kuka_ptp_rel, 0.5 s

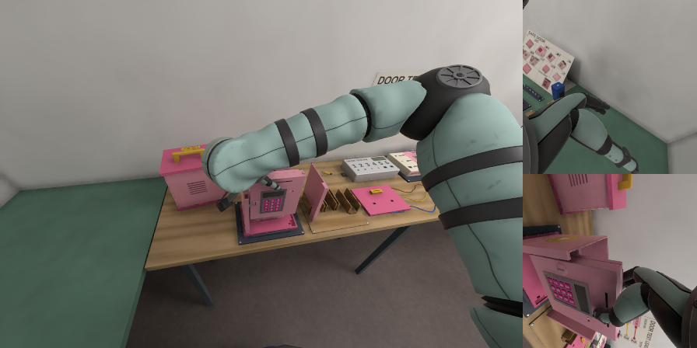R joints 119 41 -93 113 120 -135 124, 481 -115 220, 0 -68 -74, 100 5 -5, 25, tips 15 20 105, 20 58 105, 6 57 105. L joints 29 132 9 128 -144 142 -37, 363 441 410, 73 47 -50, 66 -67 33, 81, tips 13 10 103, 18 -89 104, 3 -89 105. Torso joints 206. Base. Head -10 32. Camera 171 -14 529, 73 -15 -66, -17 -98 3

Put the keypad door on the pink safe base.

R: PTP_REL {A1 -5.04, A2 -2.97, A3 -2.63, A4 -0.42, A5 -6.36, A6 2.62, A7 1.49}
R: GRIP(9.7)
L: PTP_REL {A1 0.10, A2 0.00, A3 -0.06, A4 0.03, A5 -0.01, A6 0.04, A7 -0.04}
